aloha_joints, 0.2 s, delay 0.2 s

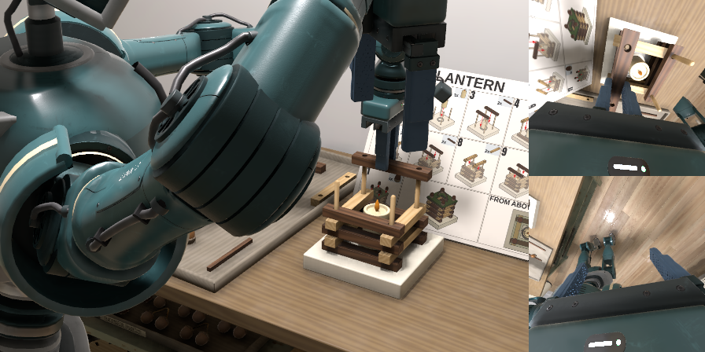R joints 158 55 -114 102 -45 115 -130, 312 -279 507, 0 0 -100, 0 -100 0, 110. L joints 78 40 -73 70 78 -96 -20, 566 294 169, -1 1 -100, -74 -67 0, 19. Torso joints 443. Base. Camera 17 -953 799, 23 87 -44, 96 -26 -1
[1.363, 0.704, -1.276, 1.222, 1.367, -1.675, -0.350, 0.17, 2.764, 0.958, -1.983, 1.786, -0.787, 2.006, -2.277, 1.00, 0.443, 0.000, 0.000, 0.000]

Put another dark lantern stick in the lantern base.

[1.340, 0.702, -1.278, 1.217, 1.356, -1.652, -0.354, 0.00, 2.764, 0.957, -1.983, 1.786, -0.787, 2.006, -2.277, 1.00, 0.443, 0.000, 0.000, 0.000]
